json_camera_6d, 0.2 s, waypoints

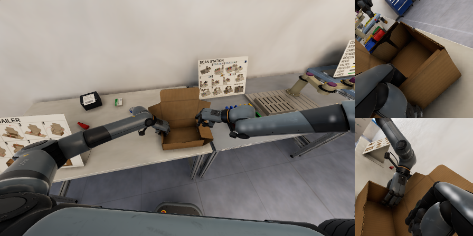R 115 31 631, -35 44 83, -84 -53 -7, 0, tips 24 43 81, 23 47 124, 6 44 75, -13 40 67. L -91 103 752, -7 57 82, -99 2 -10, 3, tips 16 -35 123, 24 -55 124, 6 -55 124, -13 -54 121. Base. Head 4 50. Camera 666, 0 -65 -76
{"right": {"position": [0.115, 0.031, 0.631], "rotation": [-0.408, 0.723, -0.558, -0.845, -0.530, -0.069], "gripper": 0.000, "thumb": [0.024, 0.043, 0.081], "index": [0.023, 0.047, 0.124], "middle": [0.006, 0.044, 0.075], "ring": [-0.013, 0.040, 0.067]}, "left": {"position": [-0.091, 0.103, 0.752], "rotation": [0.076, 0.821, -0.566, -0.995, 0.022, -0.102], "gripper": 0.003, "thumb": [0.016, -0.035, 0.123], "index": [0.024, -0.055, 0.124], "middle": [0.006, -0.055, 0.124], "ring": [-0.013, -0.054, 0.121]}, "base": [0.000, 0.000, 0.000], "head": [0.065, 0.868]}

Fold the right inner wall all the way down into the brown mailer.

{"right": {"position": [0.123, 0.029, 0.634], "rotation": [-0.368, 0.738, -0.566, -0.860, -0.502, -0.095], "gripper": 0.000, "thumb": [0.025, 0.044, 0.080], "index": [0.023, 0.048, 0.124], "middle": [0.006, 0.044, 0.075], "ring": [-0.013, 0.041, 0.068]}, "left": {"position": [-0.091, 0.102, 0.752], "rotation": [0.077, 0.821, -0.566, -0.994, 0.022, -0.103], "gripper": 0.000, "thumb": [0.022, -0.067, 0.109], "index": [0.023, -0.037, 0.116], "middle": [0.006, -0.046, 0.120], "ring": [-0.013, -0.049, 0.119]}, "base": [0.000, 0.000, 0.000], "head": [0.064, 0.868]}
